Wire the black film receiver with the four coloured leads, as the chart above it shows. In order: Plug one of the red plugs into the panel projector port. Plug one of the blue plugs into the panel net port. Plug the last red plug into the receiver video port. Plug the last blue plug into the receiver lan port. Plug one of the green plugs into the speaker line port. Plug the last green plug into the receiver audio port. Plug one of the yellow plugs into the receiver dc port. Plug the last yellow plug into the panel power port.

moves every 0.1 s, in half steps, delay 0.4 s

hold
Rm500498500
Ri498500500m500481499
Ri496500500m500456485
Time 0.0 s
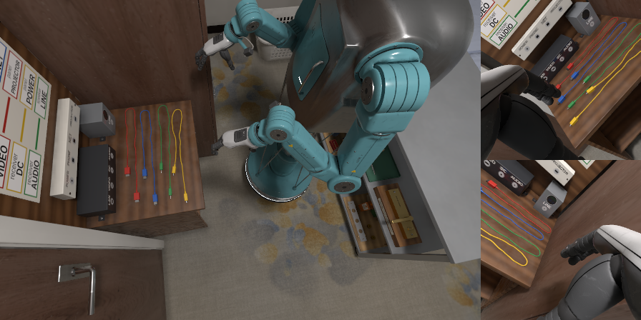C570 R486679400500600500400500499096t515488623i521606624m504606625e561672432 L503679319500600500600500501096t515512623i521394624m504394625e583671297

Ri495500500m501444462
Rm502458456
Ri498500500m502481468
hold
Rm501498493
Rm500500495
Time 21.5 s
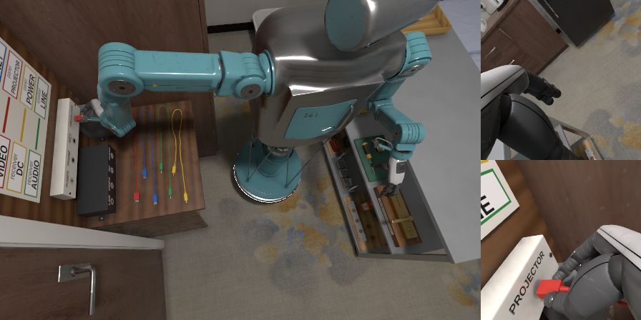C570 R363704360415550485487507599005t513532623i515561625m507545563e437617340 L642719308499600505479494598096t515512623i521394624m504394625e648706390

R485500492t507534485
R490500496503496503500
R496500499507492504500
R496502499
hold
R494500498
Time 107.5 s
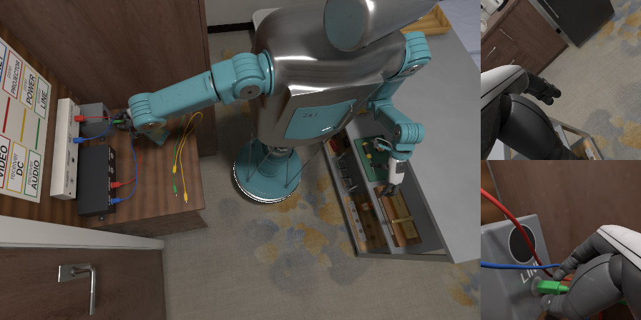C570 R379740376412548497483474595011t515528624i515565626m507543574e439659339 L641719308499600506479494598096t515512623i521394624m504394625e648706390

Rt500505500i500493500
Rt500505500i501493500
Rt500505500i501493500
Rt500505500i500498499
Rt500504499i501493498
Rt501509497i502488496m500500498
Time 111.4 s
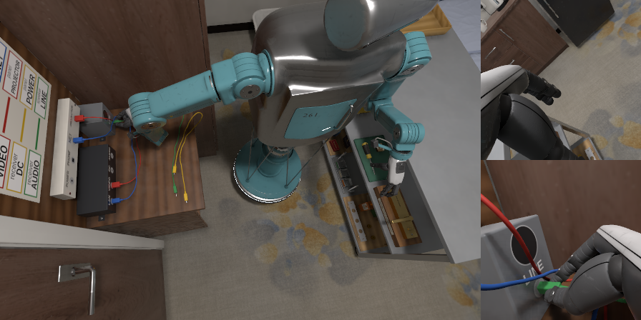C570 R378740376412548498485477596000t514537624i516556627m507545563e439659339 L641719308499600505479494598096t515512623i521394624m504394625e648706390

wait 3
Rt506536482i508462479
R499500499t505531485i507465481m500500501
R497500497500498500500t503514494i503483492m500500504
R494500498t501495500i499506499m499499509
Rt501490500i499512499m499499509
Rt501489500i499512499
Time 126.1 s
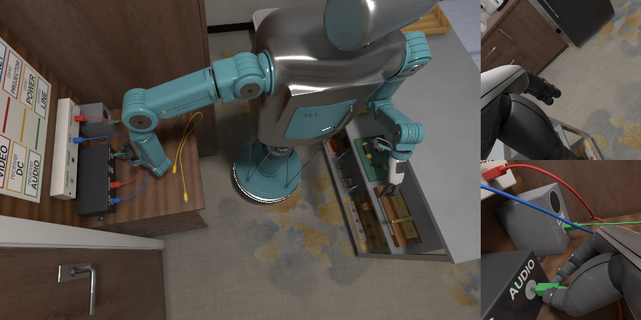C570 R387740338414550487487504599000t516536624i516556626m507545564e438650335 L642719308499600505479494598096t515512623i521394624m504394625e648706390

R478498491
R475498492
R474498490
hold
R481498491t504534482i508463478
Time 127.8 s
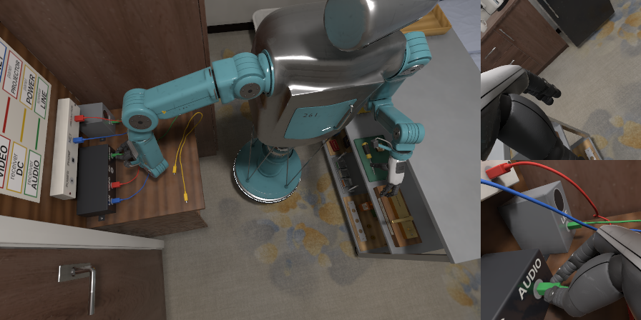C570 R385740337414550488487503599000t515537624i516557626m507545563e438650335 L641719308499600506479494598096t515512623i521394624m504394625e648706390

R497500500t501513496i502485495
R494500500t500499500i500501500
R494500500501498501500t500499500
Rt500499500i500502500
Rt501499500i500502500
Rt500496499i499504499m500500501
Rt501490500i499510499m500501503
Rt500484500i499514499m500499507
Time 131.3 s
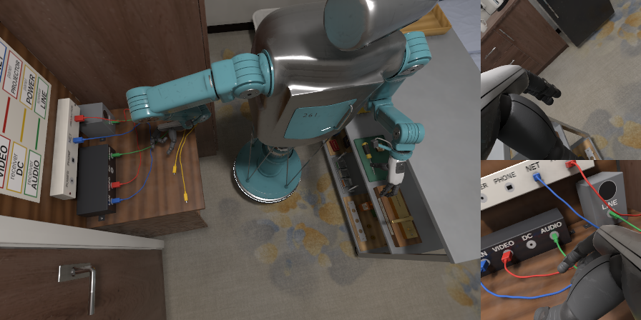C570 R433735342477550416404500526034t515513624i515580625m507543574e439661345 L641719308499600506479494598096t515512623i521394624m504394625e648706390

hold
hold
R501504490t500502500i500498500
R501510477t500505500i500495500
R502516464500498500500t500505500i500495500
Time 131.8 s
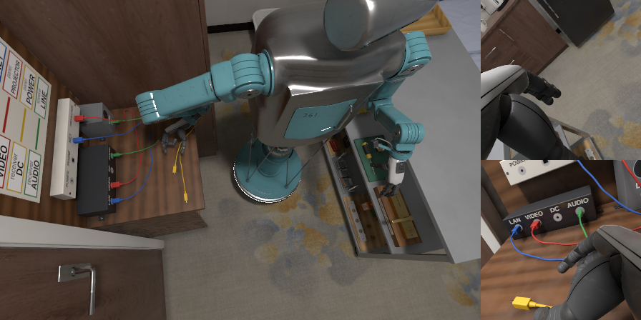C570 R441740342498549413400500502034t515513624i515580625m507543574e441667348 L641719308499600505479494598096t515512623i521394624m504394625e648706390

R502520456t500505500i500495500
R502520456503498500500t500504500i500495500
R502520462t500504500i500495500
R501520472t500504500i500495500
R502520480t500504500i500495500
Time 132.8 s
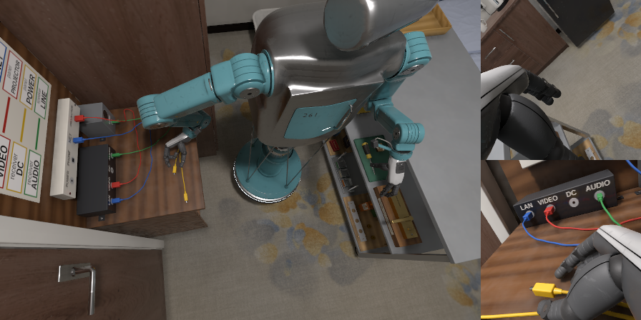C570 R442747329499550414400500501018t516523624i515568626m507543574e442668344 L641719308499600505479494598096t515512623i521394624m504394625e648706390

Rt497505500i500493500
Rt497506500i500492500
Ri500491499
Rt497507500i501490499
Rt497507499i501490498
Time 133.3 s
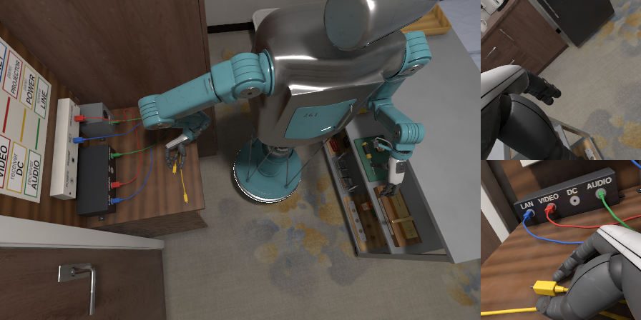C570 R442748328499550413400499501014t518524625i516563626m507543574e442668344 L642719308499600505479494598096t515512623i521394624m504394625e648706390

Rt497508499i501492498
Rt497506499i501495499
Rt497510497i501492497m500500499
Rt497514496i502488496m500500497
Rt497515496i502486495
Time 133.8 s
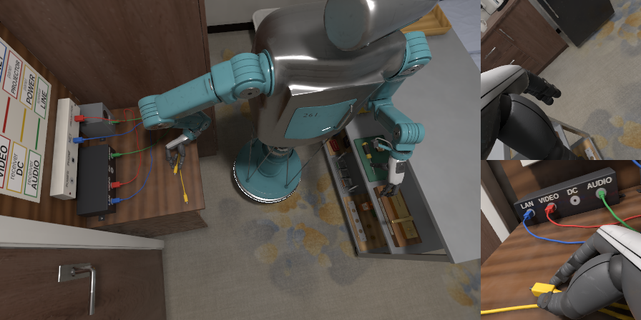C570 R442748328499550413400500501005t519529625i516554626m507543574e443668344 L642719308499600505479494598096t515512623i521394624m504394625e648706390

Rm500500497
Rm500500497
Rm500500497
hold
Rm500500497
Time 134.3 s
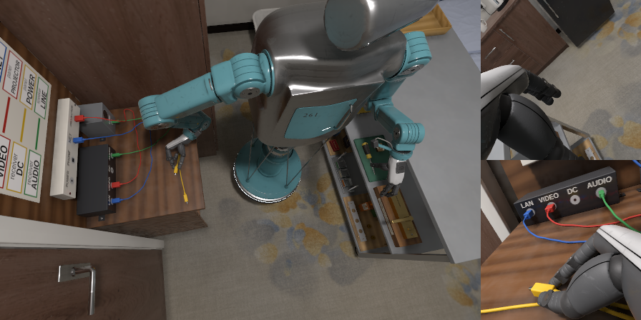C570 R442748328499550413400500501003t519530625i516552626m507543571e443668344 L642719308499600505479494598096t515512623i521394624m504394625e648706390

hold
R501502499
R501490499500504500500m500500497
R500472500500512500500
R496454499500522500500t499513497i502488496
R487446499500532500500t499509498i501491497m500501499
R469462496499546501500t499508498i501492498m500501500
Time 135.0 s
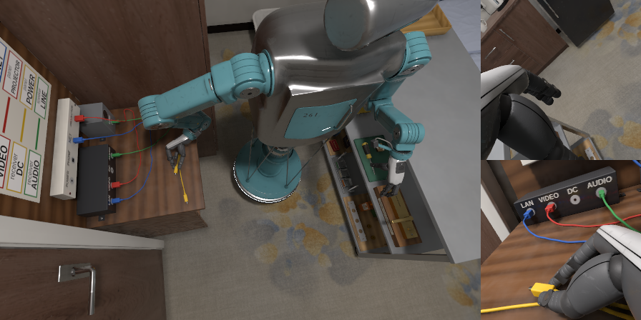C570 R442747328499550414400500502003t517530625i516553626m507543566e442668344 L641719308499600506479494598096t515512623i521394624m504394625e648706390

R450484493499556501500m500501502
R441498491499560501500t500510497i501492497
R439502491500560500500t501511497i502490496m500500501
R436504491500562500500t501511497i502488496m500500499
R436504491500562500500t501512497i502487496m500500498
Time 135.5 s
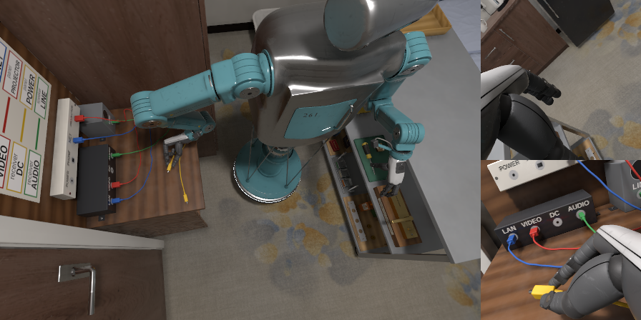C570 R435738328470550419406500535004t515530625i516553626m507544564e439660341 L641719308499600505479494598096t515512623i521394624m504394625e648706390

R437502490500562500500t501513496i502486495
R436502488501560501500i503485495m500501498
R433504489501558501500t502514496
R431504490500554500500i502489496
R433506489500538500500
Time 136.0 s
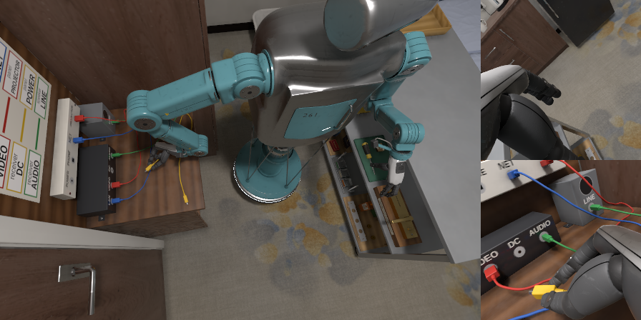C570 R417738327431549447439500579003t515530625i516553626m507544564e438654336 L641719308499600505479494598096t515512623i521394624m504394625e648706390

R438508488500520500500
R451510492
R464508495
R481504497500500500500
Rt503513497i501493498
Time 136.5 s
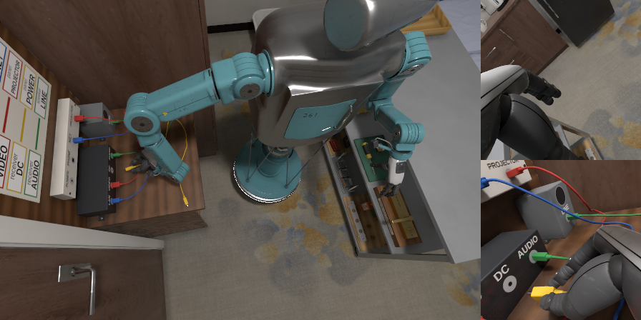C570 R398740324416549478474500597004t515528625i517551625m507545563e439654334 L641719308499600506479494598096t515512623i521394624m504394625e648706390

R500500500t503510498i500496499m500499501
Rm500499502
Rt502510498m500499503
Rt501509498i501493498
hold
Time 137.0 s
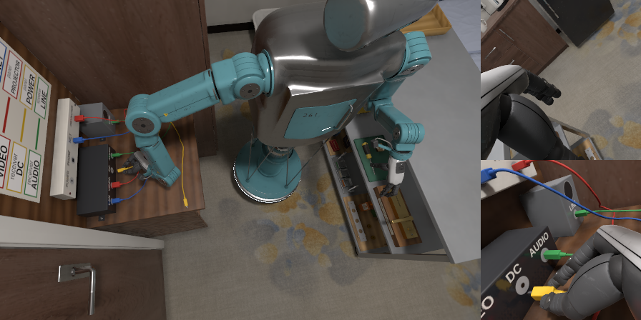C570 R394741324416549478474500597005t516529625i517552626m507545563e439655334 L641719308499600506479494598096t515512623i521394624m504394625e648706390

hold
R497498497500506500500
R494498498499512501500
R494498498500514503500
R494498498500514503500
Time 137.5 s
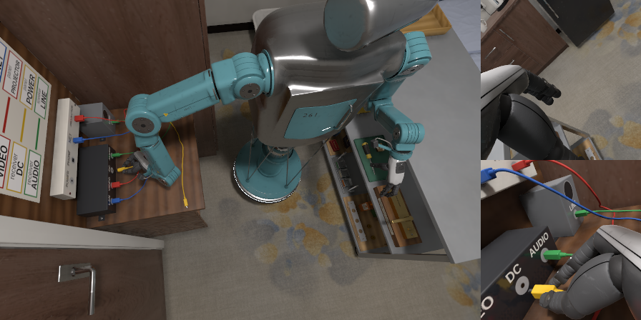C570 R394741324416549478474500597004t517530625i516553626m507544566e439655334 L641719308499600506479494598096t515512623i521394624m504394625e648706390

R490496496
R489498498500504500500
R490500499
R493500499
R493500499
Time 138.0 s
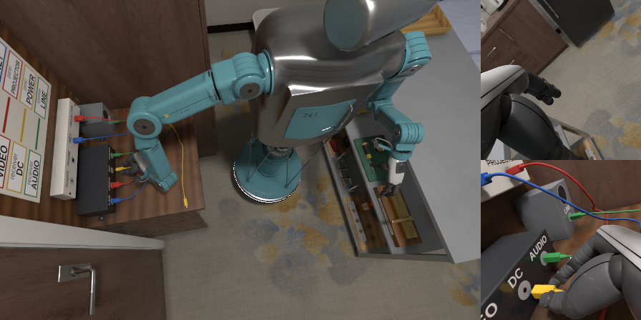C570 R392740323413547487484499599004t517530625i516553626m507544566e440657333 L641719308499600506479494598096t515512623i521394624m504394625e648706390

R493500499
Rt500509498i501491497m500500501
Rt501510498i502490497m499500500
Rt501511497i502489496m500500499
Rt501512497i502487496m500501498
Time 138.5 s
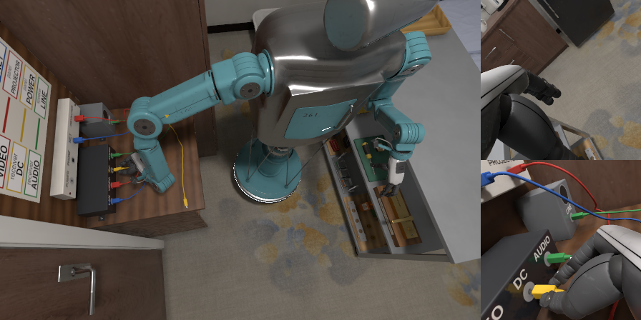C570 R391740323413548487485499599004t516530625i516553626m507544566e440657333 L642719308499600505479494598096t515512623i521394624m504394625e648706390

Rt501513496i502486495m500501498
R496500499t502522492i504477490m500500499
R496500499497502500500t504533486i507466482
R494500498493504499500t505538483i508461477
R493500496490504499500i508461476m500500499
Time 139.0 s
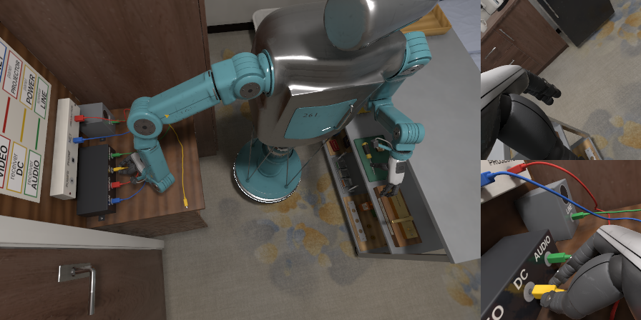C570 R390740323413548487485499599003t516531625i516553626m506545564e440657333 L641719308499600505479494598096t515512623i521394624m504394625e648706390

R488498495493504499500t506538482
R487498494494504500500i508462477
R484498491496502499500
R481498491497500500500
R477498490
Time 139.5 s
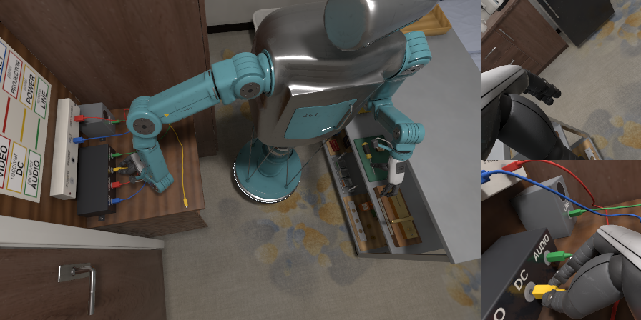C570 R390740323413548487488504599002t515532625i517553626m506545563e440656333 L642719308499600505479494598096t515512623i521394624m504394625e648706390

R475498489
R480500490
R481498488t505537482
hold
R484498488
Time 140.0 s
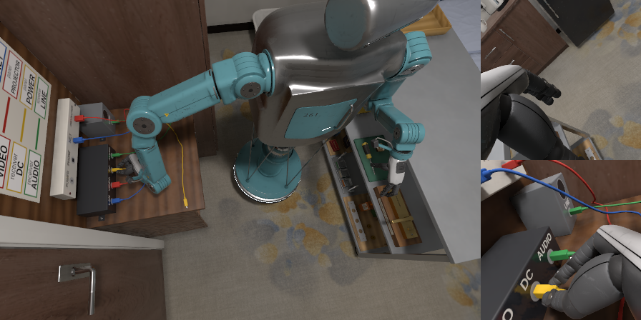C570 R388740322413548488489506599001t515533624i516553626m506545563e440656333 L642719308499600505480494598096t515512623i521394624m504394625e648706390

R487500494501498501500
R493502499506494502500
R496502502507494504500
R496502502504496501500
hold
hold
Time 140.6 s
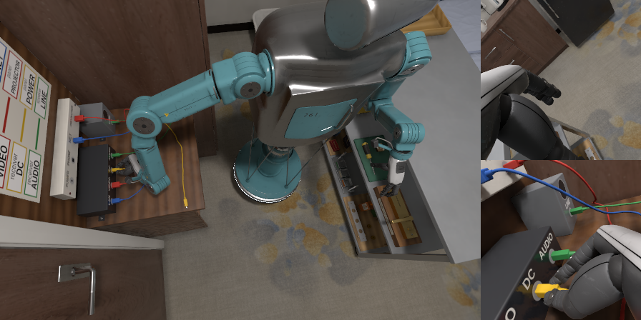C570 R388740322413548488489505599001t514534624i516554626m506545563e440656333 L642719308499600505479494598096t515512623i521394624m504394625e648706390

R500500500
hold
hold
hold
Rt504532486i507466482
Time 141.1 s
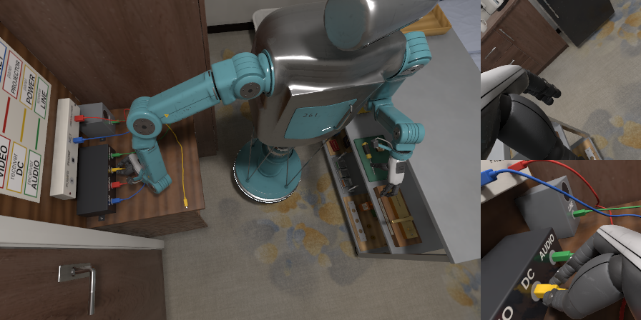C570 R389740322413548487486502599001t514533624i516554626m506545563e440656333 L641719308499600505479494598096t515512623i521394624m504394625e648706390

R497502500t501514496i502485495
R496502499t500499500i500501500
Rt500499500
R496502499t500499500i500502500
Rt501499500i500502500
Rt501496499i500504499m500500501
Rt501491499i499513498m500499505
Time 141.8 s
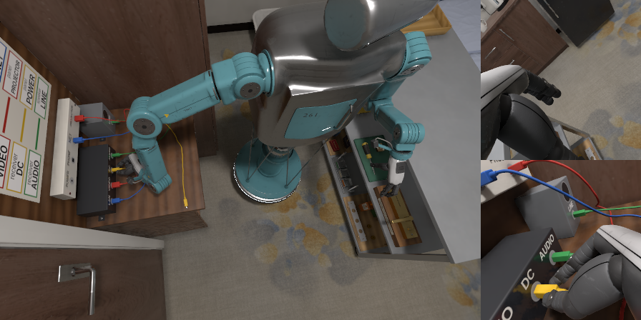C570 R388740322413548487486502599004t514531625i516556627m506545563e440656333 L642719308499600505479494598096t515512623i521394624m504394625e648706390

Rt501487500i499516499m500499504
R500500500t500485501i499518500m500499507
Rt500487500i500514500m500500505
Rt500493500m500500506
Rt500498500
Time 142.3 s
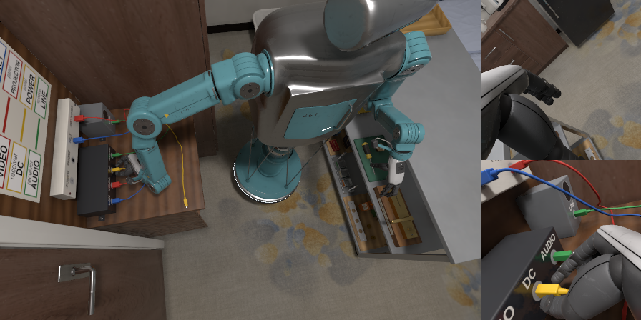C570 R388740322413548487486502599021t515521624i515570625m506544567e440656333 L641719308499600506479494598096t515512623i521394624m504394625e648706390

Rt500501500
hold
hold
hold
R513490503
R530476505
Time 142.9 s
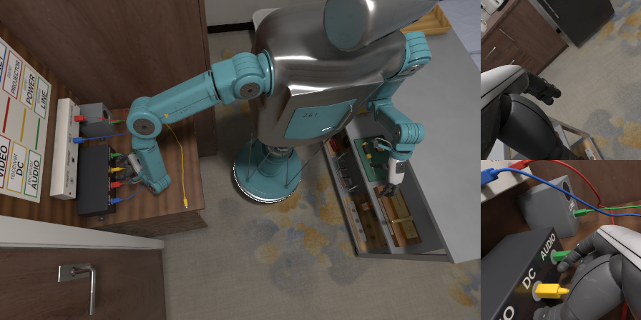C570 R388740322413548487486502599034t515513624i515581625m506544574e440656333 L641719308499600506479494598096t515512623i521394624m504394625e648706390

R553462504500488500500
R572456503500474500500
R578462497501458501500
R572474491501448501500
R567482487501444501500
R567484487501442501500
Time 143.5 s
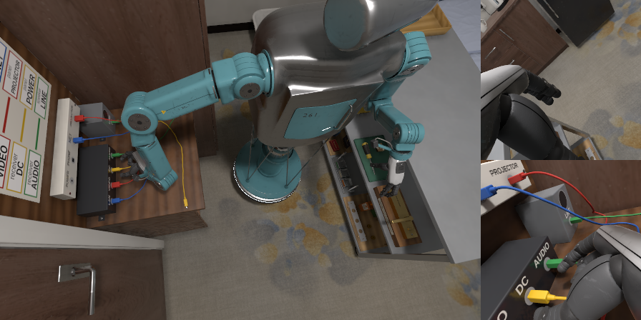C570 R398733323415548479477502597034t515513624i515581625m506544574e438648334 L641719308499600506479494598096t515512623i521394624m504394625e648706390

R566486486503442500500
R566488486501442499500
R564498485500442500500
R563510486500442500500
R563524486501442501500
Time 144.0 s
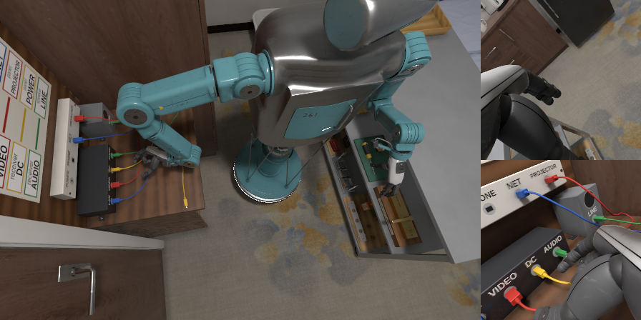C570 R417727318435548442434501575034t515513624i515581625m506544574e436645336 L641719308499600506479494598096t515512623i521394624m504394625e648706390

R564532485501442501500
R564534482500442500500
R563534483501442499500
R557530484501448499500
R547526486500454500500
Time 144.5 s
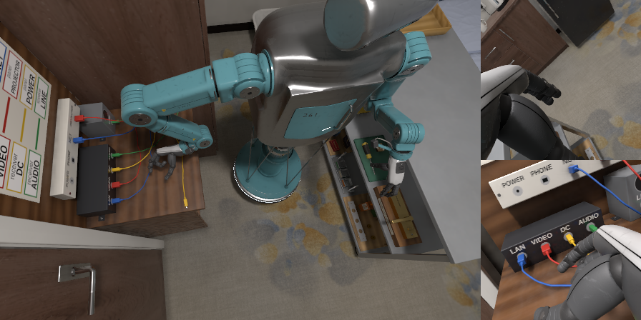C570 R436731313472549417405500531034t515513624i515581625m506544574e437652339 L641719308499600506479494598096t515512623i521394624m504394625e648706390

R537520488500464500500
R528516493501474501500
R515508495501486499500
R504504498501494499500
hold
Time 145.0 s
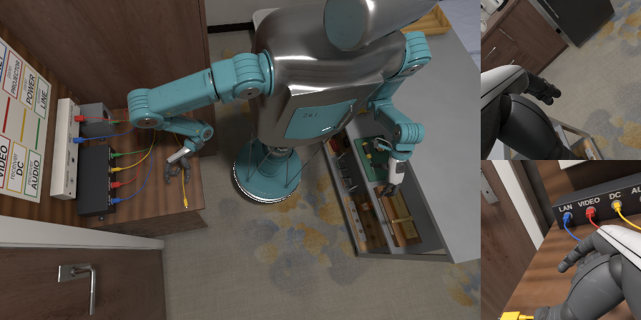C570 R452739309512550414401500486034t515513624i515581625m506544574e439658341 L641719308499600506479494598096t515512623i521394624m504394625e648706390

hold
R502504489t500502500i500498500
R503508476499498501500t500505500i500495500
R505514461499494501500t500505500
R507518453500492500500t500505500i500495500
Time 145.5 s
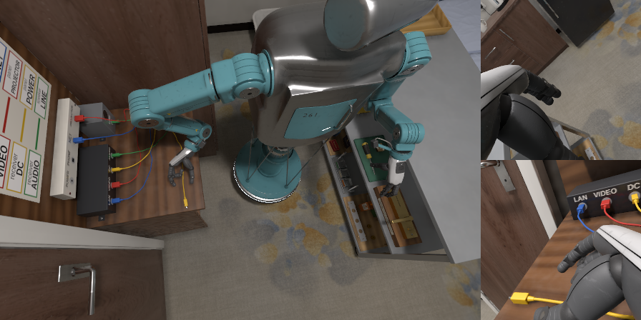C570 R453740308516550415402500482034t515513624i515581625m506544574e439658341 L641719308499600505479494598096t515512623i521394624m504394625e648706390

R508520451500492500500t500504500i500496500
R506518457500494500500t500504500i500496500
R504518469t500504500i500496500
R504520477500498500500t500504500i500496500
R503518487t500504500i500496500
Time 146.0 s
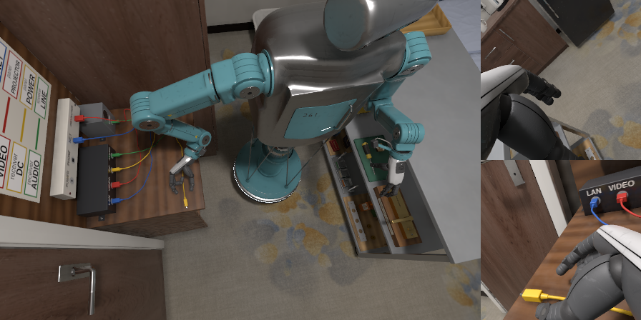C570 R455744298520550416403500476024t515519624i515574625m506544574e440660339 L641719308499600506479494598096t515512623i521394624m504394625e648706390

R502514494t500504500i500496500
R500508497t500504500i500496500
Rt499504500i500496500
Rt498505500i499496500
Rt498505500i499496500
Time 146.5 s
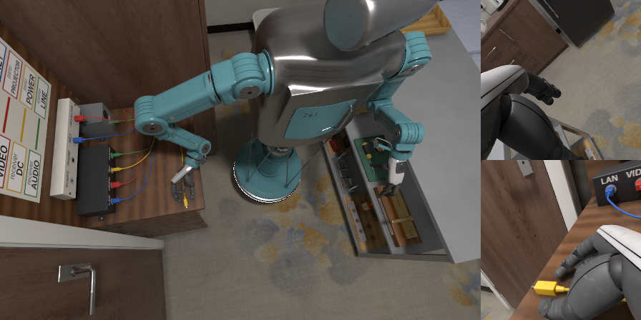C570 R455748293522550416403500475017t516524624i516569625m506544574e441663338 L641719308499600506479494598096t515512623i521394624m504394625e648706390

Rt498505500i499495500
Rt499505500i500495500
Rt499505500i501494500
Rt499506500i501493500
Rt498506500i500493500
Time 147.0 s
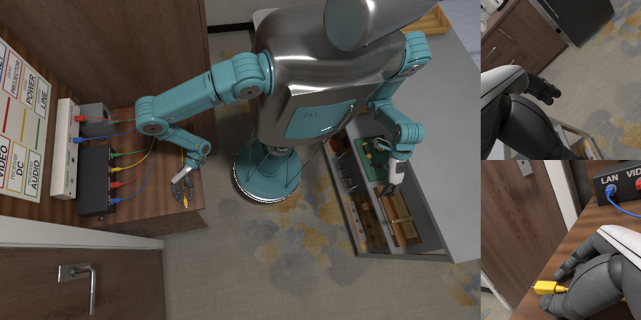C570 R455748293521549416403499475009t516530625i515565626m506544574e441663338 L641719308499600505479494598096t515512623i521394624m504394625e648706390

Rt498506499i500493499
Rt498504498i500495498
Rt499508497i501491497m500500499
Rt500511496i502488496m500500497
Rt500512496i502488496
